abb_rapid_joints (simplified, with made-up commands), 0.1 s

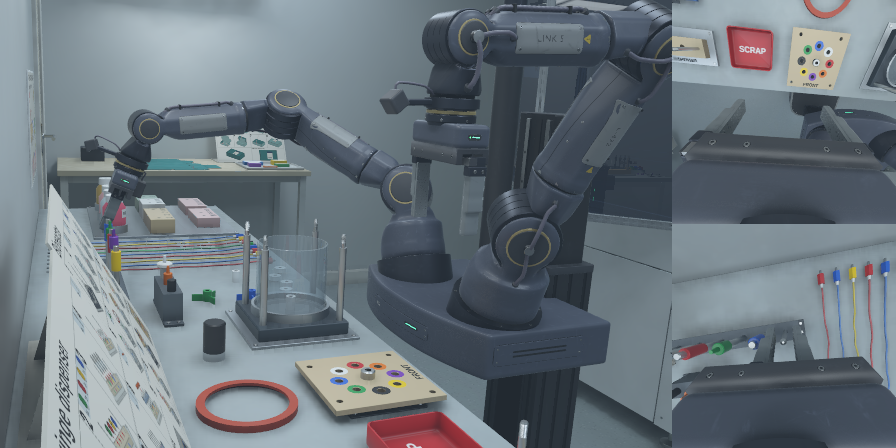R joints 32 51 41 55 -55 62 9, 678 -393 135, 37 -3 -93, -8 -100 0, 24. L joints -27 -13 -28 105 -26 87 1, 307 342 282, 0 0 -100, 1 -100 0, 110. Torso joints 525. Base. Camera 764 1071 432, -38 -90 -19, -92 38 5
T_ROB_R: MoveAbsJ [31.9,51.1,41.0,55.4,-54.6,61.7,9.1], v10, fine, tool0;
T_ROB_R: g_MoveTo 24.3;
T_ROB_L: MoveAbsJ [-26.6,-12.7,-28.2,104.8,-25.9,86.5,1.1], v10, fine, tool0;
T_ROB_L: g_MoveTo 110.0;
Set_torso [525.4];
Set_base [0.0,0.0,0.0];

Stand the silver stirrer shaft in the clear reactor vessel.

T_ROB_R: MoveAbsJ [31.7,51.3,40.9,54.9,-54.6,61.9,9.1], v20, fine, tool0;
T_ROB_R: g_MoveTo 0.3;
